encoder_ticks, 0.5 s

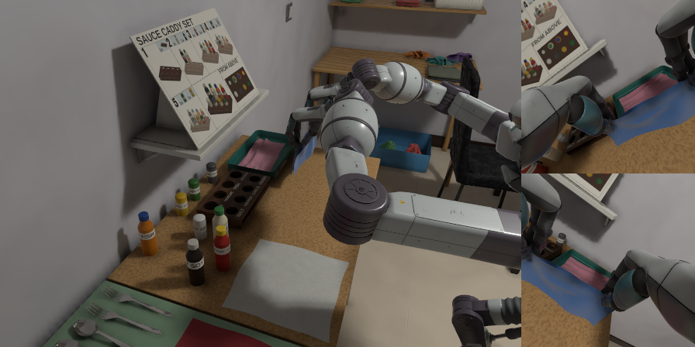R joints 118 64 -63 113 -123 74 -133, 809 -319 168, 24 1 -97, 97 0 24, 0, tips 21 42 155, 30 60 154, 6 59 153. L joints 133 17 -81 101 47 -92 79, 810 -129 168, 24 0 -97, -97 -1 -24, 0, tips 20 -44 155, 28 -62 155, 6 -59 153. Torso joints 262. Base. Camera 525 982 768, 30 -79 -53, -94 -35 0
3392,2777,1334,3329,651,2886,538,0,21,42,155,30,60,154,6,59,153,3558,2245,1125,3193,2583,1002,2951,0,20,-44,155,28,-62,155,6,-59,153,262,0,0,2048

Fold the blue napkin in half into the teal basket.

3397,2772,1319,3252,632,2810,493,0,25,79,140,28,42,145,7,52,150,3563,2190,1105,3097,2535,1054,2937,0,25,-81,140,29,-42,146,7,-51,150,261,0,0,2048
